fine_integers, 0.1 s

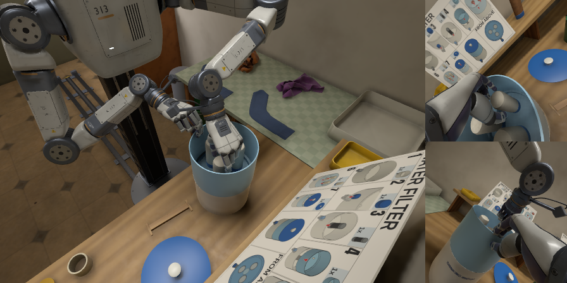R 407 20 267, 56 10 -82, 81 15 57, 0, tips 15 39 124, 24 54 125, 7 53 125, -10 43 56, -22 42 51. L 536 0 257, 0 0 -100, -98 22 0, 36, tips 15 -12 125, 15 -82 126, 7 -44 74, -10 -40 66, -22 -39 60. Base. Camera 803 -268 781, -49 44 -75, 68 73 -2
40740,1998,26723,17182,20569,6413,8,1534,3872,12374,2407,5422,12540,673,5339,12506,-1006,4303,5588,-2185,4214,5083,53561,46,25718,19655,-24457,22,3630,1494,-1164,12460,1466,-8223,12579,657,-4365,7392,-986,-4011,6588,-2154,-3875,5971,0,0,0

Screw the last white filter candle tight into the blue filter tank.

40755,1984,26737,17143,20539,6461,0,1730,5565,11667,2182,4655,12185,548,4360,11990,-1018,4331,5571,-2133,4170,5114,53611,-23,25696,24879,-19160,-33,3584,1475,-1124,12461,1464,-8219,12581,658,-4367,7403,-988,-4005,6579,-2133,-3869,5973,5,2,0
